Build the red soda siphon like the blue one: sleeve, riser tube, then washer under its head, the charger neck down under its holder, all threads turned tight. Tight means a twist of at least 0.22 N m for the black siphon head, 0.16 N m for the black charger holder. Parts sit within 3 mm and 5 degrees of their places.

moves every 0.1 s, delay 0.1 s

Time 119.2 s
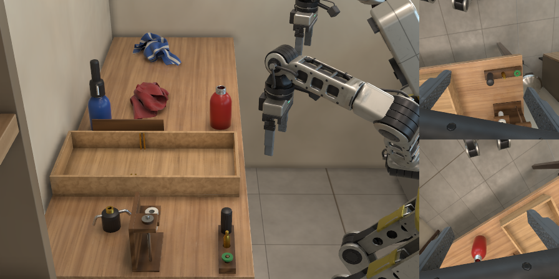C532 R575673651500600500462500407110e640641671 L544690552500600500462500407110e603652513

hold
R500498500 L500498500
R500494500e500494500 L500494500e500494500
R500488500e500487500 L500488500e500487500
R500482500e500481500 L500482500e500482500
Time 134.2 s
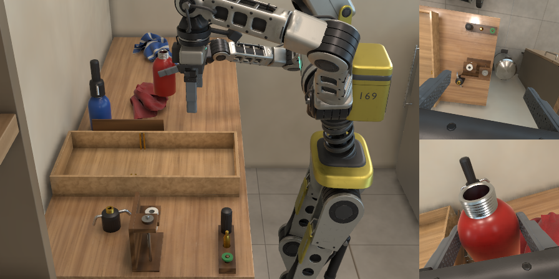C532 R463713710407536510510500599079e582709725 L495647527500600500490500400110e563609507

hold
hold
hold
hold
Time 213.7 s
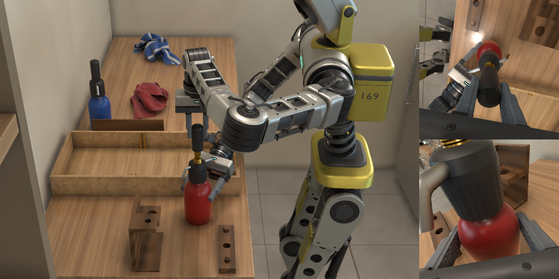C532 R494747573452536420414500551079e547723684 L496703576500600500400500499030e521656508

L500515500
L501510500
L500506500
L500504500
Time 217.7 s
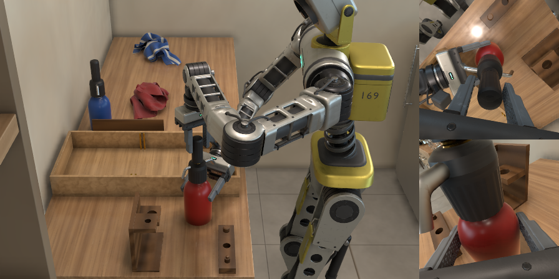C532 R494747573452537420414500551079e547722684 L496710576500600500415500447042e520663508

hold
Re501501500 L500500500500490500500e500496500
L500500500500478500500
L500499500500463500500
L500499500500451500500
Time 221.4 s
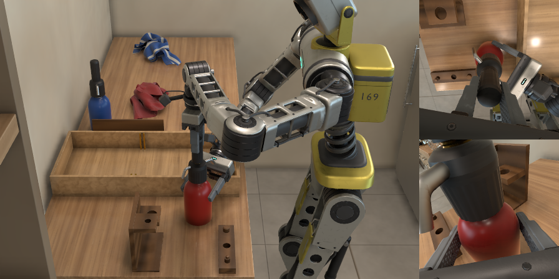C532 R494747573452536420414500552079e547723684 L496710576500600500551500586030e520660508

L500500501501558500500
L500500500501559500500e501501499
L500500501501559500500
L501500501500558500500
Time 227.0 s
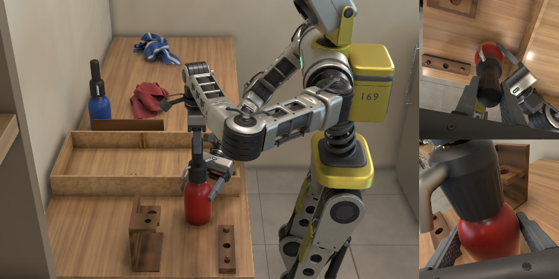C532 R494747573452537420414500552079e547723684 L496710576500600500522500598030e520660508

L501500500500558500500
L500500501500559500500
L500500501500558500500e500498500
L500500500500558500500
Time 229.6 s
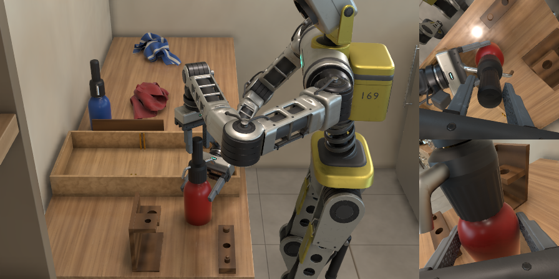C532 R494747573452537420414500551079e547722684 L496710576500600500416500446042e520663508

L500500500500463500500e500497499
L500500500500451500500
L500500500500444500500
L500500500500442500500
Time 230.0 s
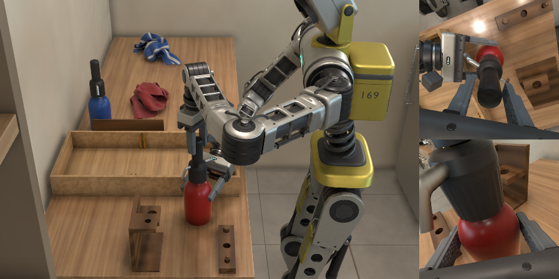C532 R494747573452537420414500551079e547722684 L496711576500600500461500408042e520663508

Re501501500 L500499500500442500500e500496500
L501500500500442500500
L500500500500442500500
L500500500500442500500
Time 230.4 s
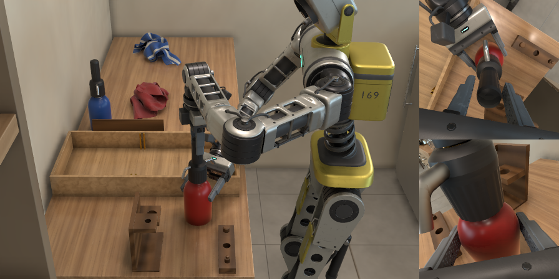C532 R494747573452536420414500551079e547722684 L496711576500600500545500411042e520662508

L500500500500442500500
L501500500500442500500e501497499
L500500500500442500500
L500499500500442500500
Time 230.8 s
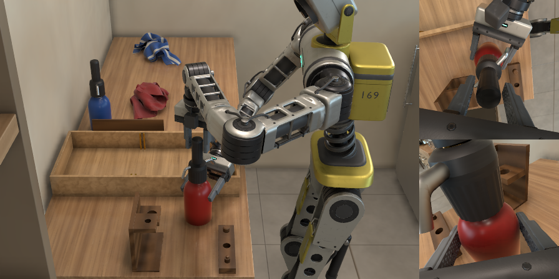C532 R494747573452537420414500551079e547722684 L496711576500600500597500476042e520661508

L500499500500442500500
L500500500500441500500e500496501
L500500500500441500500
L500500500500442500500
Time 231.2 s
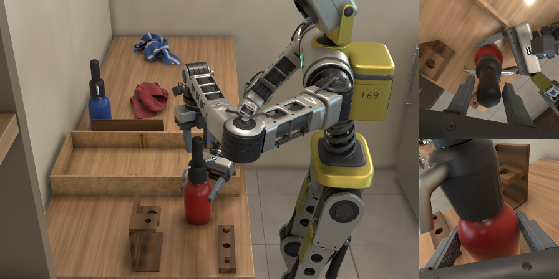C532 R494747573452537420414500551079e547723684 L496711576500600500581500559042e520660508

L501500500500442500500
L501500500500442500500
L500499500500443500500
L500500500500446500500e500495501
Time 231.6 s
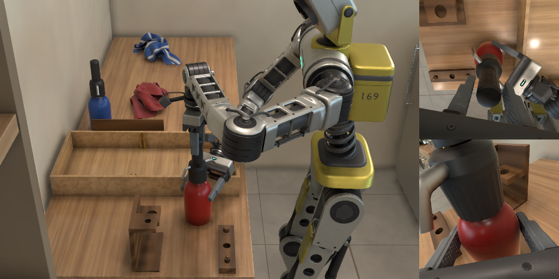C532 R494747573452536420414500551079e547723684 L496710576500600500508500600042e520661508

L500500500500457500500
L500500500500471500479
L500500500500485500500
L500500500500495500500
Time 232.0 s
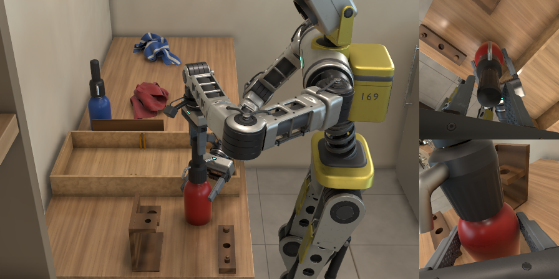C532 R494747573452537420414500551079e547723684 L496711576500600500454500589042e520659508

hold
hold
hold
hold
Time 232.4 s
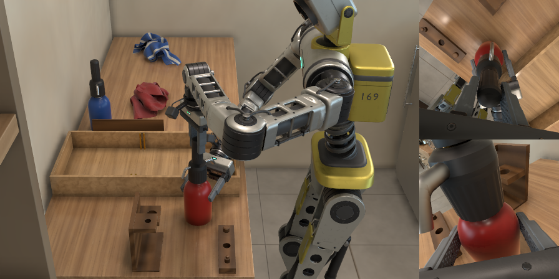C532 R494747573452537420414500551079e547723684 L496710576500600500452500588030e520659508

hold
L500500500500501500500
L500500500500505500500
L500500500500511500500
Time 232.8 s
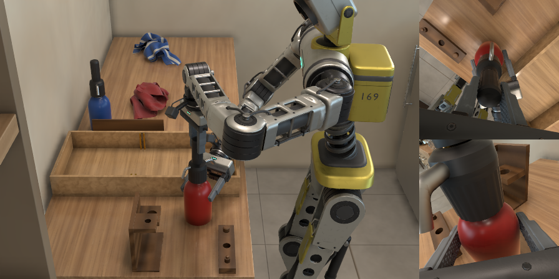C532 R494747573452537420414500551079e547723684 L496711576500600500455500589030e520659508

L500500500500520500500
L500500500500529500500
L500500500500539500500
L500500500500547500500
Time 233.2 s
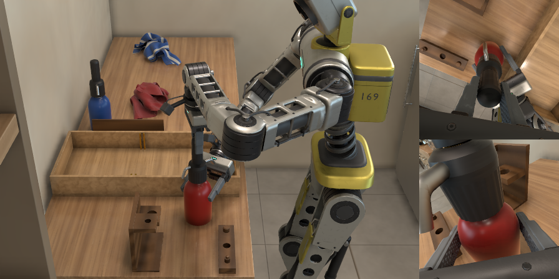C532 R494747573452536420414500552079e547723684 L496711576500600500495500600030e520660508

L500500500500551501500
L500500500500553501500e500498501
L500500501500554500500
L500500501500554500500
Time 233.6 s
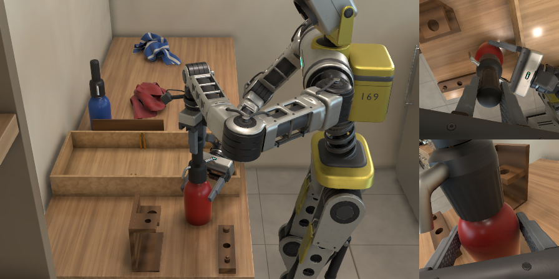C532 R494747573452536420414500552079e547723684 L496711576500600500566500575030e520660508

L500500500500554500500
L501500500501555500500
L501500500501555500500
L501500501500554500500e500498500
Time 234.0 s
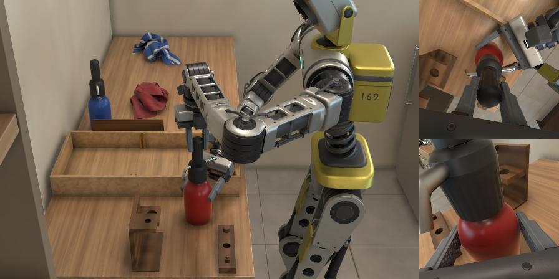C532 R494747573452536420414500551079e547723684 L496711575500600500600500503030e520662508

L500500501500554500500
L500500501500554500500
L500500500500554500500
L501500500500555500500
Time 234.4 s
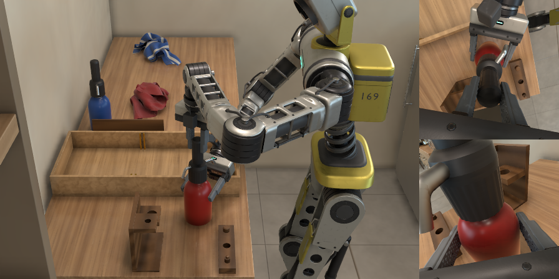C532 R494747573452536420414500551079e547723684 L496711576500600500572500431030e520662508

L501500500500555500500
L500500500500554499500
L500500500500552499500e500500500
L501500500500550500500
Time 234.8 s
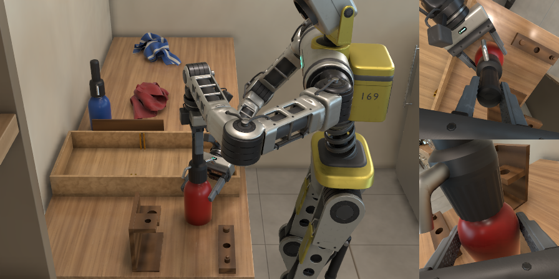C532 R494747573452536420414500551079e547723684 L495711576500600500500500400030e520663508

L501500501500543500500
L501500500500535499500
L500500500500526499500
L500500500500517500500
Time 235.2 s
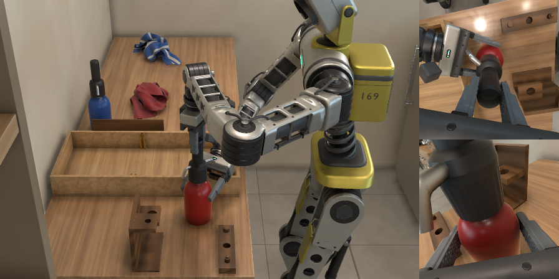C532 R494747573452537421415500552079e547723684 L496711576500600500451500413030e520663508

L500500501500509501500
hold
R501499500499497500500
hold
